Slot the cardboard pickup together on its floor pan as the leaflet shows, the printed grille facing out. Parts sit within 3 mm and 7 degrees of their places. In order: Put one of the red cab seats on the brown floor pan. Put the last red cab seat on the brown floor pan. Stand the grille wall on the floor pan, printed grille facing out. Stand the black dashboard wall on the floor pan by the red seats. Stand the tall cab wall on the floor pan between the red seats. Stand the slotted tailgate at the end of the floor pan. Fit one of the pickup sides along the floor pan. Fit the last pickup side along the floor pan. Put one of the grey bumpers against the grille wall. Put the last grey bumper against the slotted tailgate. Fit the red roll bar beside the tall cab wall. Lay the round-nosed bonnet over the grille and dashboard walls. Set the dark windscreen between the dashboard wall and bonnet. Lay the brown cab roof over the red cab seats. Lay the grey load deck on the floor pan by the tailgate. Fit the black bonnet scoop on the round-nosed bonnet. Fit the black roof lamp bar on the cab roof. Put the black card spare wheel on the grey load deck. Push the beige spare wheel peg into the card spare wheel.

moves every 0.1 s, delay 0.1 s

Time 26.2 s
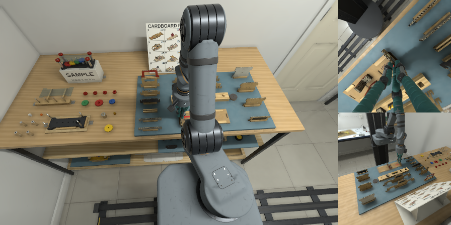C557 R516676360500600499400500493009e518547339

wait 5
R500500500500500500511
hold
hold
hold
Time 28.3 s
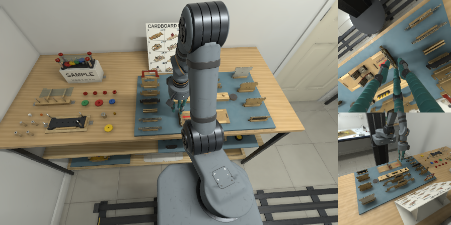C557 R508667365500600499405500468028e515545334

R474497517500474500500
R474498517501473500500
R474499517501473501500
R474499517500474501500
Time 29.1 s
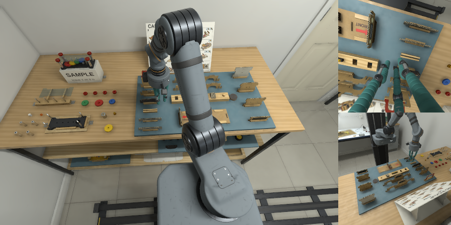C557 R486666380501600499460500408028e504553342

R475503517500474500500
R477504516501476500500
R480506513501479501500
R486509509501486501500
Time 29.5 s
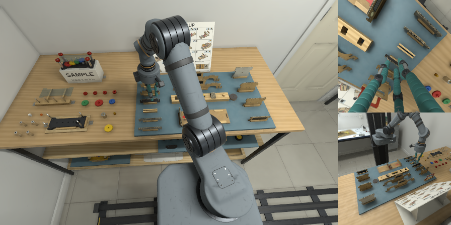C557 R475667387501600499497499400028e498560347

R493511505501493501500
R497507502
hold
R500500500500500500500
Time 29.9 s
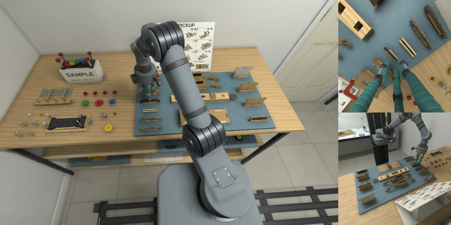C557 R472671389500600500507500400028e496562348

hold
hold
hold
hold
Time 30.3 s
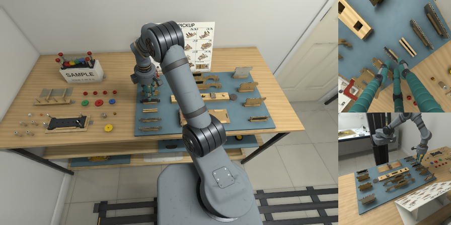C557 R472671389500600500507500400028e496562349

R500507500
R501514500
R501516499
R500513499
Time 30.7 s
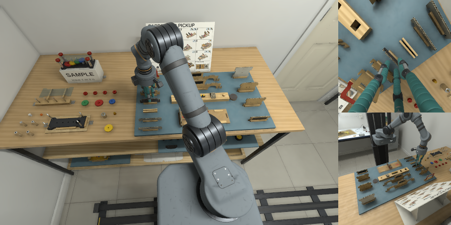C557 R472676389500600500507500400028e495565350

R500507499
R500502499
hold
R500500500500500500479
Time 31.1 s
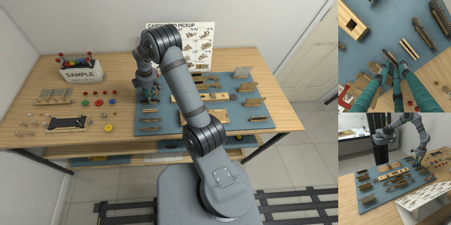C557 R472678389500600500507500400028e495565351

hold
hold
hold
hold
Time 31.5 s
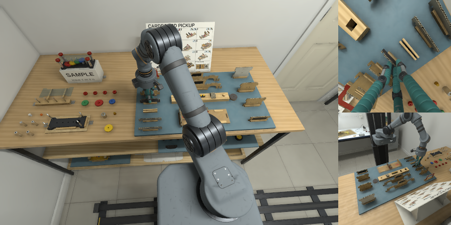C557 R472678389500600500507500400010e495565351

hold
hold
hold
R500495500
R500490500
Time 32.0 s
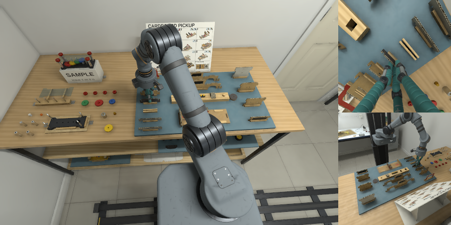C557 R472677389500600500507500400009e495565350

R500486500
R501484500
R509484496499506499500
R518485492499513499500
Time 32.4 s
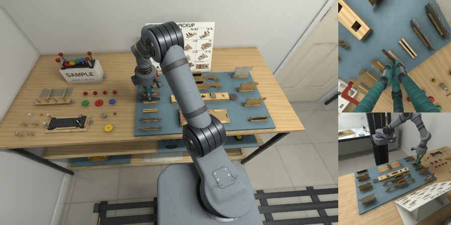C557 R473671389500600500506500400009e497561348

R526488488500519500500
R531490486500523500500
R533491486500524500500
R534492486499525500500
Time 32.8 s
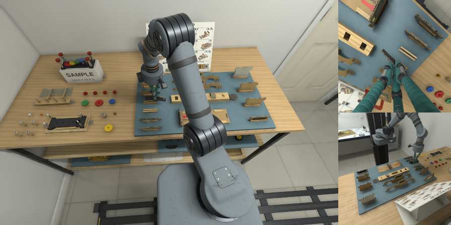C557 R485666383501600500475500403009e506553343

R534494485499525500500
R534495485500524499500
R534495485500524499500
R533496485499524500500
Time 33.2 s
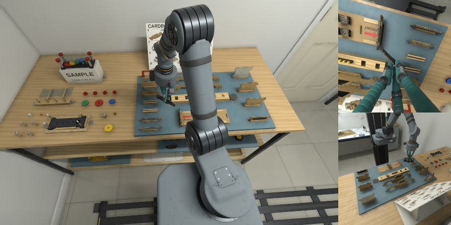C557 R500663377500600500441500419009e515546337

R534498486499525500500
R534499486499524499500
R534501485499524499500
R534503485500524499500
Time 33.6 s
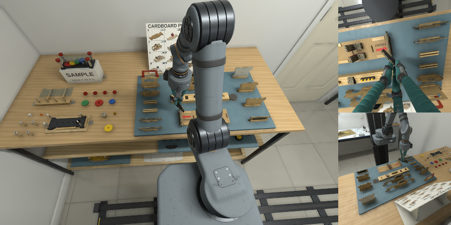C557 R514662370500600499416500446009e523543333

R534505486500524500500
R533508486499524500500
R529515487499521499500
R523520490500517499500
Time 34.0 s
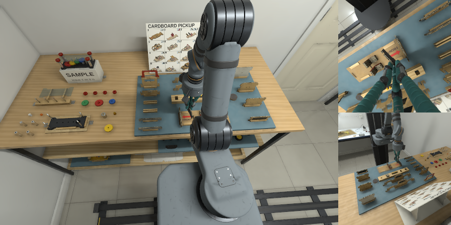C557 R529665364500600499402500480009e531542333

R514520494500510499500
R506516498
R501509499
R499503500500500500500
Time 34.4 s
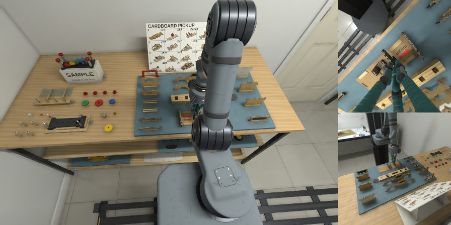C557 R534673362500600499400500493009e533545339

hold
hold
hold
hold
hold
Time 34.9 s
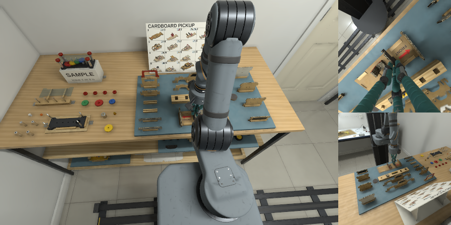C557 R534673362500600499400500493009e533545339

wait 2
R500501500
R500503499
R501505499
R500505500
R500504500501500501500
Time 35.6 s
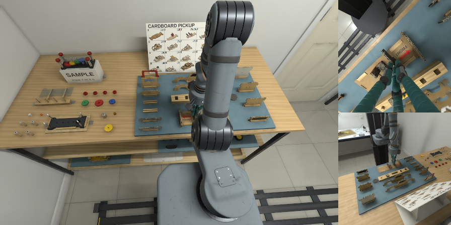C557 R534675361500600499400500493009e533546341

R500503500
R501503500
R500505500
R500505500
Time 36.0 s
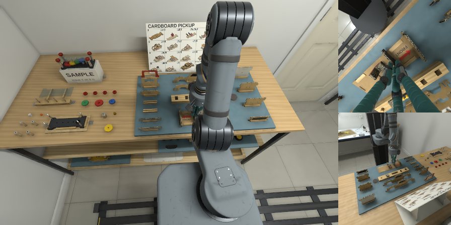C557 R534676362499600500400499493009e534547342

hold
R500500500
hold
hold
hold
